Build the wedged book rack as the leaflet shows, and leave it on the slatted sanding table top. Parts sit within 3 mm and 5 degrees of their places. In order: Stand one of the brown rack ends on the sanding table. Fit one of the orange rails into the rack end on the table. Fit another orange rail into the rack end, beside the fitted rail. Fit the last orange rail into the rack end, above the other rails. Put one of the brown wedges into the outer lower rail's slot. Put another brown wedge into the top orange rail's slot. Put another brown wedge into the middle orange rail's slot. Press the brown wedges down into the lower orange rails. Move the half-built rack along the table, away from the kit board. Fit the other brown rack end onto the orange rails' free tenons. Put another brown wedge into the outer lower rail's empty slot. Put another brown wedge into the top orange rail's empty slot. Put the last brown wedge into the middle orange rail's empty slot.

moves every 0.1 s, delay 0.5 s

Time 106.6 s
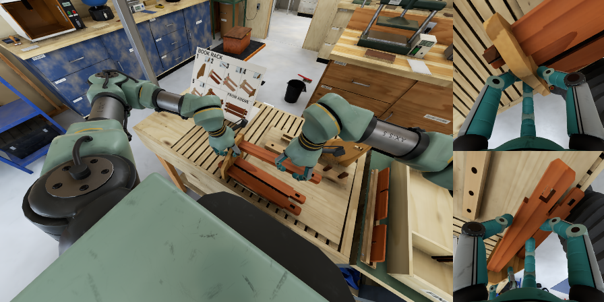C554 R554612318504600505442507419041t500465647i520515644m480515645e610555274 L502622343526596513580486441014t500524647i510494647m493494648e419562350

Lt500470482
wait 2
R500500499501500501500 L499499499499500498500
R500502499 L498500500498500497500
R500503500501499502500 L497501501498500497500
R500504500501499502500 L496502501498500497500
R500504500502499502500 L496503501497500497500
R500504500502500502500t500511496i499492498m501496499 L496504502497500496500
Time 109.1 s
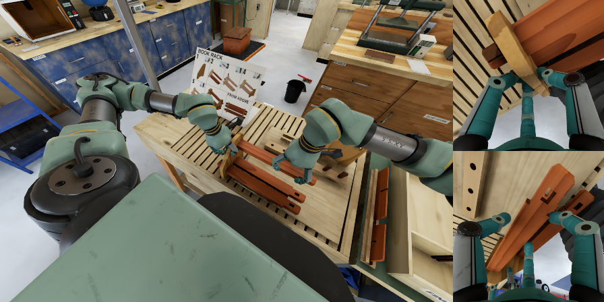C554 R554614319500600508442507419065t500460647i537521647m466520647e611558274 L501623344532594510579479442007t500522646i506496645m496496645e413562347

R556490529498499490500t500500499i498499500m501500500
R558492530498499489500
R558493530498499490500t500499500m499501500
R559495530498499490500 L499503499
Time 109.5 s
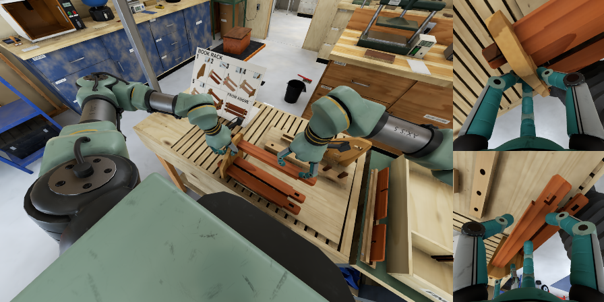C554 R558608322502600507443508418056t500465647i533519647m470517647e611552274 L501623344532594510579479442007t500522646i506496645m497496645e413562347

R559497531498499491500
R559498531498499491500
R558499530499499492500
R555500528499499492500
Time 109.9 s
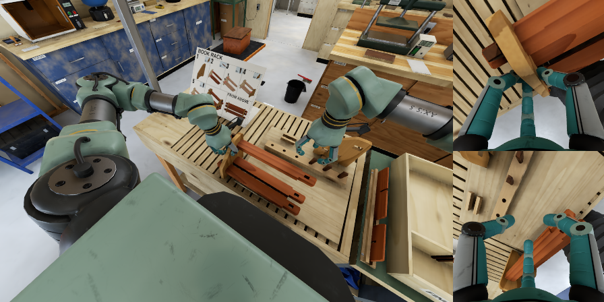C554 R575604331513599505445511417052t500466646i530517647m471517647e611544273 L501623344532594509579479442007t500522646i506496645m497496645e413562347

R546500523499499493500
R536500517
R522499510
hold
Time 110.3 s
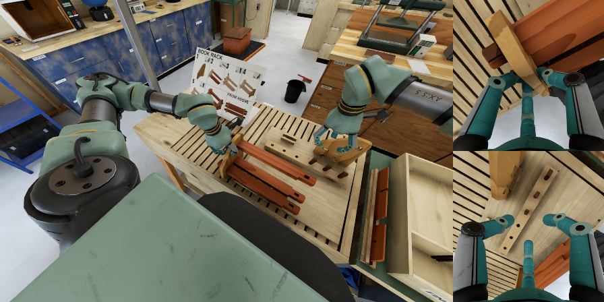C554 R594603341523597502447514417052t500466646i530517647m471517646e609540275 L501623344532594510579479442007t500522646i506496645m497496645e413562347

R503499500501500499500
R500499499
hold
hold
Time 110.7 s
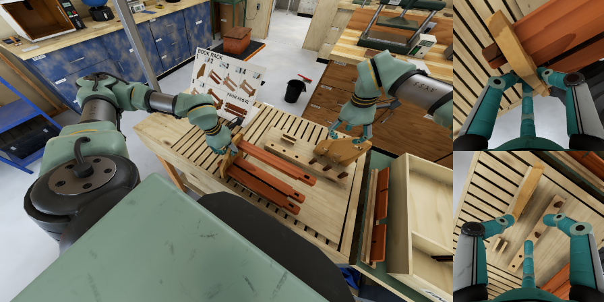C554 R610603350530595500449516416052t500466646i530517647m471517646e603540280 L501623344532594510579479442007t500522646i506496645m497496645e413562347

hold
hold
hold
hold
